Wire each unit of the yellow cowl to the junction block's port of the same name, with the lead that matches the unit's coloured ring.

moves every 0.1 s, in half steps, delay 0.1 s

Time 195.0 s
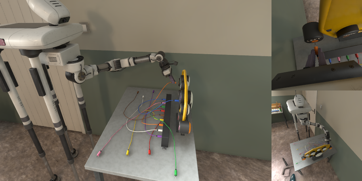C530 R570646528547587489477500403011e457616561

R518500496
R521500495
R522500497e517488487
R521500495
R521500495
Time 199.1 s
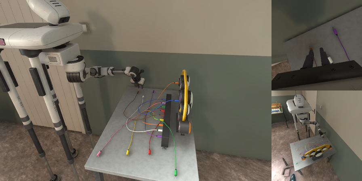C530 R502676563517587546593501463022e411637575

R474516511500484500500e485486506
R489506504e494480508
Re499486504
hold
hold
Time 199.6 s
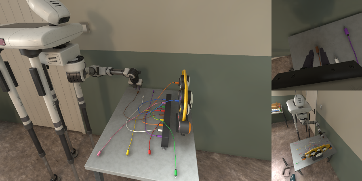C530 R498678565514587548595501470022e409635577

hold
R500518503500496500500
R500534507500494500500
R500540507
R498536506501496498495
R500532503
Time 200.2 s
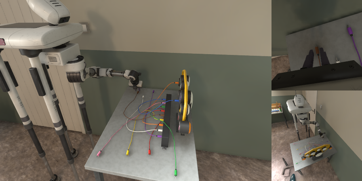C530 R499683566512587548596502473022e409637576

R500528500e501506498
R500516500e502500501
Re502498501
R500506500499500502483
hold
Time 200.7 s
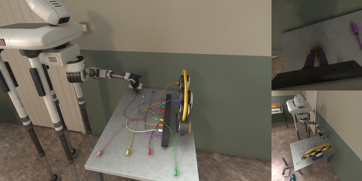C530 R498688567512587549597501474012e408639575

hold
hold
hold
hold
R502478494500502500500
R505450486500506500500
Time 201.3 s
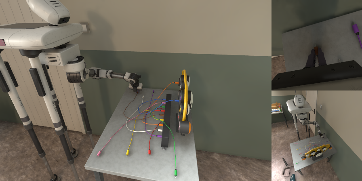C530 R498688566512587548597501474010e409639575

R517426473500516500500
R528420459500528500500e528460509
R538430449500536500500e534458508
R540442445500538500500e534464505
R542448444500538500500e536470502
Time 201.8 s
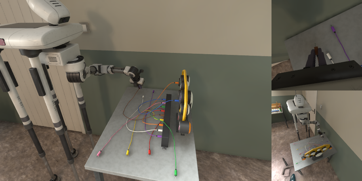C530 R505670557522587545589501454010e414631577

R543450445500538500500e534472501
R543452445500540500500e536472499
R544454443500540500500e534474498
R544460443500538500500e535478496
R546466445498538499500e536480495
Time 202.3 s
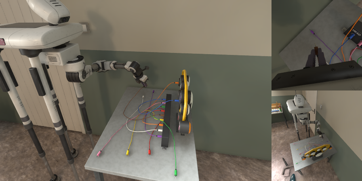C530 R517657541537587533565502424010e425622577

R548472446498538499500e536484492
R550474445500540500500e537484490
R552480444500540500500e540486487
R552486444500538500500e540492487
R552490444500538497500e539494484
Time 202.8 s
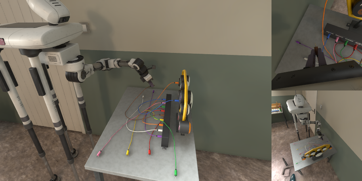C530 R529651527545587519537501407010e434619574

R554494443498538499500e540496483
R556498444500538500500e543498479
R554500443500540500500e542498477
R554502443498540499500e542500477
R556504444498538499500e545500473
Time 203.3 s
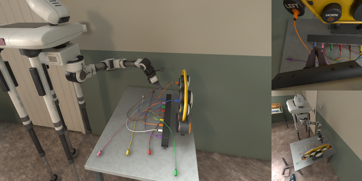C530 R543650512548587502502501400010e445618569

R562510446500534500500e549504467
R566514452501528498500e550502462
R558524466501518498500e541508465
R546524482498508499500e530508473
R528516493498502499500
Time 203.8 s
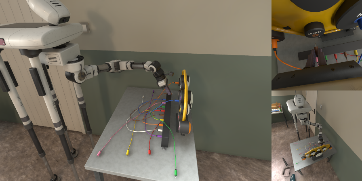C530 R558654500547587490478500403010e457618560

R511508498
hold
hold
R500500500
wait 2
R505498496
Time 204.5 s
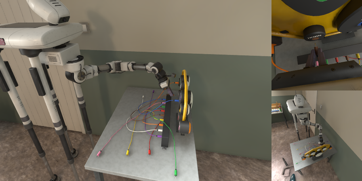C530 R561656500548587489477500403010e459619558

R512496491
R513496490502500501500
R513498492
R515500496
R518500496
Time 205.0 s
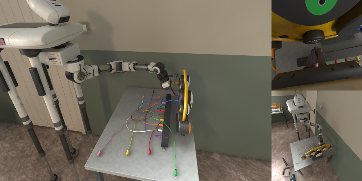C530 R564655498547587490478501403010e463618556

R519500494
R521500495
R521500495
R521500495
hold
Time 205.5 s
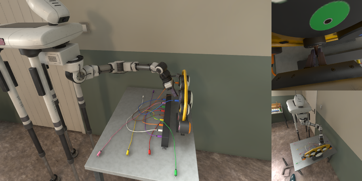C530 R567655497546588490477501403010e465618553

hold
hold
R506500499499500494510
R500500500498500496511
R500498500498500496500
R500498500
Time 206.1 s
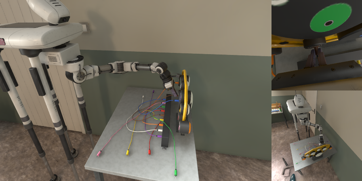C530 R567655497547588489478500403010e465618553

hold
R497498500
R486480499500502500500
R472460494500504500500e488478516
R455452469500514500500e487474518
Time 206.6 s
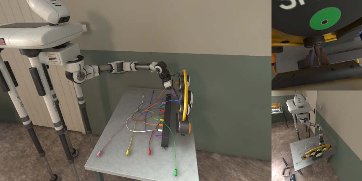C530 R565652497547587489477500403021e464618554

R440458443500526500500
R436466422500534500500
R436472415500536500500
R434476411500536500500e506492495
R435480412499536502500e510490493
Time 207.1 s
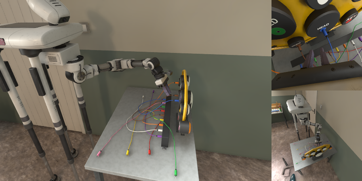C530 R550643480544587477453501412021e462614556

R437486414499538502500e514496488
R440494413500538500500e517504483
R446502415500538500500e519506477
R450512416500536500500e523512472
R454522414499536502500e525514469
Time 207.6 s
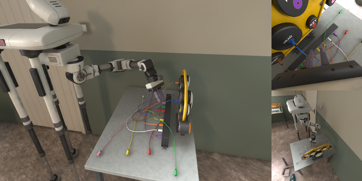C530 R532641456532587463424501435021e467614551

R456534415499536502500e526522465
R462542417500538500500e526524462
R465552417500538500500e527528457
R471560419500536500500
R473566418500536500500
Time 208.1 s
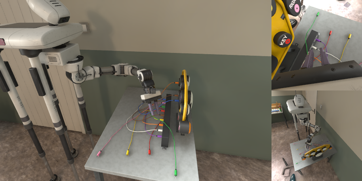C530 R523651436519587455408500461021e473619543

R475570419500536500500
R475570419500536500500e522532444
R476570422498534499500e521530441
R474568424498534499500e520530440
R478560432500530500500e517528443
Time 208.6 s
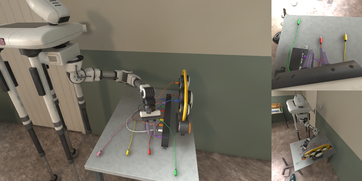C530 R515671413502587451400500496021e480630525

R483548445500524500500e511520451
R491528468500514500500
R496510489
hold
R500500500
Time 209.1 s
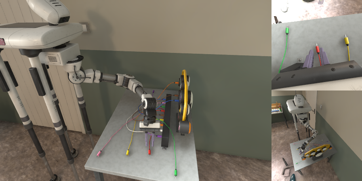C530 R513678405496587451400499507021e482633518

hold
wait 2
R501516496500502500500
R499532492500504500500
R499540492499504502500
R499536494497502500496
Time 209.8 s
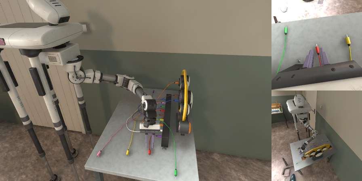C530 R513681404495587451400499509021e481634517

R500532497
R500526500
R500516500
R500506500
hold
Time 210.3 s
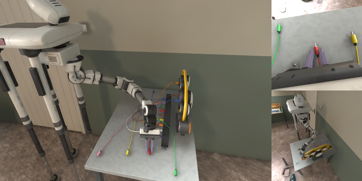C530 R512688404494587450400499510017e480639516

R500504500502500501483
hold
hold
hold
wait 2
R502476504501498498500e508480506
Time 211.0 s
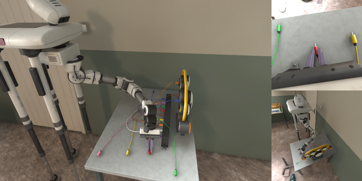C530 R512688404494587450400499510011e480639516

R504448511501494498500e509468514
R513430520500482500500e505464524
R520432530499470502500
R525446533500464500500
R525458533500462500500
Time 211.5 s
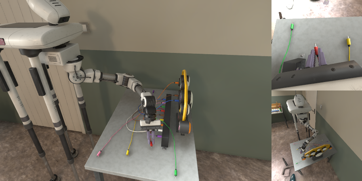C530 R516675409502587450400499494011e481632521

R526466532500462500500
R525468533500462500500e498480523
R525468533500462500500e499476522
R525468533500462500500
R525470533500462500500
